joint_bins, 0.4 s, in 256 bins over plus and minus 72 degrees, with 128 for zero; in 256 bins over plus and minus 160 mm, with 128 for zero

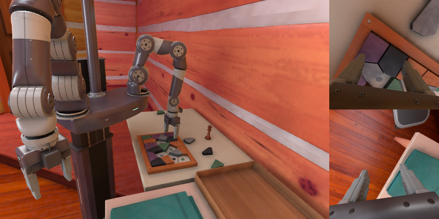R joints 38 17 12 122 0 29 -37, 307 -382 251, -1 0 -100, 1 100 0, 65. L joints 40 13 72 102 -2 -7 -141, 213 317 59, 0 -1 -100, 98 -22 0, 78. Torso joints 886. Base. Camera 731 -504 614, -53 76 -38, 80 59 5

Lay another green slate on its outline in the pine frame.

128 128 129 128 128 128 128 176 156 132 123 123 124 133 119 212 128 128 128 128
